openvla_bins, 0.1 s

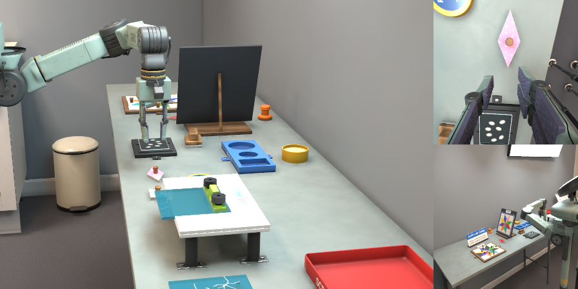R -165 -29 1713, -1 95 30, -96 7 -25, 34. Base. Camera 589, 1 -95 -30

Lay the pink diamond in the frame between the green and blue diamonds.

129 137 119 128 129 128 72 128 128 128
